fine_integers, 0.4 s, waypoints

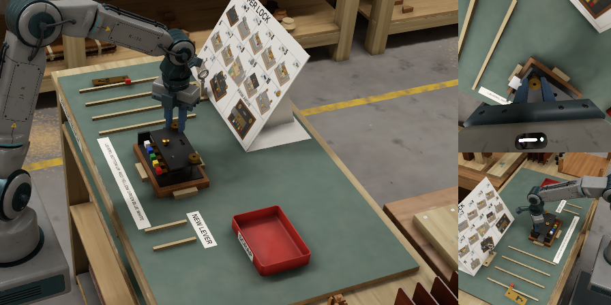R 517 102 977, 0 0 -100, 62 -78 0, 25. Base. Camera -87 -1337 2104, 37 70 -61, 90 -43 6
51676,10172,97702,-29642,-10361,29,2480,0,0,0

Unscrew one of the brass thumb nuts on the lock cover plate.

51703,10138,97697,-21292,-23094,42,1579,-5,0,7
